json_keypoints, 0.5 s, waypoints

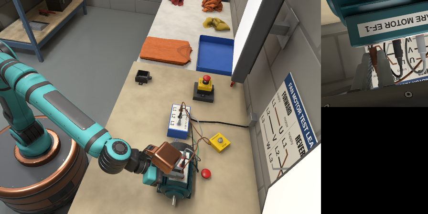R 858 -428 168, 92 -5 -39, 6 100 -1, 10. Camera 744 -739 837, 6 67 -74, 100 -2 6
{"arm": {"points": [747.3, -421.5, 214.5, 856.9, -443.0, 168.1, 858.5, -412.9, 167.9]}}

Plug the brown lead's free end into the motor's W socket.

{"arm": {"points": [748.2, -422.2, 202.0, 857.2, -438.1, 153.3, 858.2, -418.0, 153.3]}}
